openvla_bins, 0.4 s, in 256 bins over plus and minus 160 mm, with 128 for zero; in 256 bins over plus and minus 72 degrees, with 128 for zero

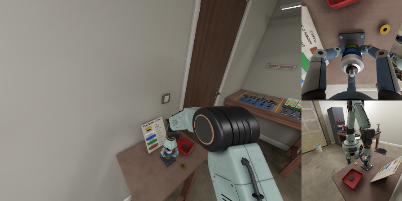R 123 363 695, -1 89 46, 2 46 -89, 43, tips 0 -29 146, 25 15 146, -26 15 146. Base. Camera 702, 0 -89 -45

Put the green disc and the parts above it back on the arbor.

128 128 128 128 128 128 97 128 122 128 133 130 128 125 131 128 128 128 128
